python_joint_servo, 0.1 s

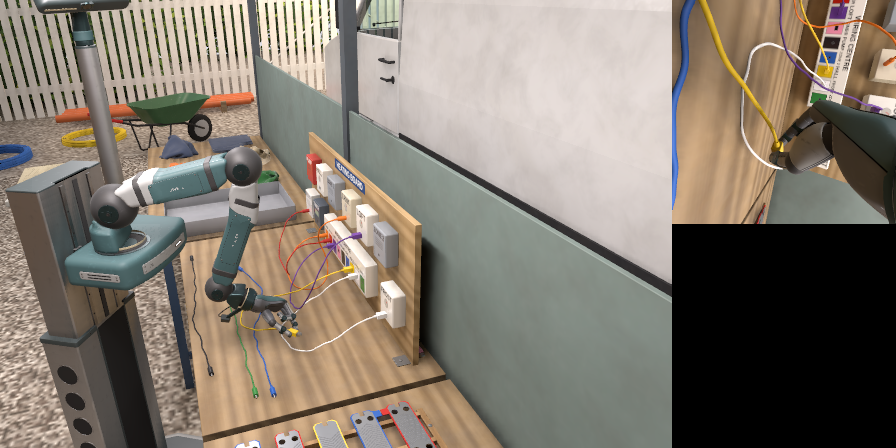R joints -19 69 133 -83 -64, 464 110 72, 71 -33 -62, 43 90 1, 3, tips 16 34 124, 16 60 125, 6 44 63. Torso joints 768. Base. Camera 939 -1105 964, -24 88 -40, 97 25 -4
arm.servo_j([-0.323, 1.213, 2.323, -1.448, -1.119])
arm.gripper.move(0.003)
arm.move_thumb(0.016, 0.034, 0.124)
arm.move_index(0.016, 0.060, 0.125)
arm.move_middle(0.006, 0.044, 0.063)
torso.move(0.768)
base.move(0.000, 0.000, 0.000)

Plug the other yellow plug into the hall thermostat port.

arm.servo_j([-0.339, 1.194, 2.334, -1.441, -1.120])
arm.gripper.move(0.000)
arm.move_thumb(0.017, 0.051, 0.118)
arm.move_index(0.018, 0.042, 0.118)
